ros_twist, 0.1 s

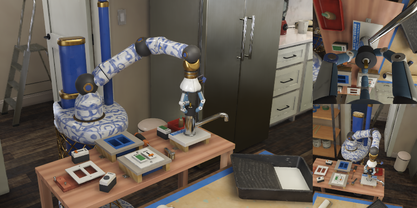R 458 346 174, -1 0 -100, 98 -22 -1, 42, tips 0 -27 145, 28 15 145, -25 14 145. Base. Camera 1725 -484 787, -83 43 -36, 46 89 -1

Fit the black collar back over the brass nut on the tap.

twist: {linear: {x: 0.001, y: 0.001, z: 0.009}, angular: {x: 0.00, y: 0.00, z: 0.00}}
gripper: {position: 0.028}
thumb: {thumb_x: 0.000, thumb_y: -0.159, thumb_z: 0.079}
index: {index_x: 0.189, index_y: 0.108, index_z: 0.122}
middle: {middle_x: -0.182, middle_y: 0.108, middle_z: 0.129}
cmd_vel: {linear: {x: 0.000, y: 0.000}, angular: {z: 0.00}}
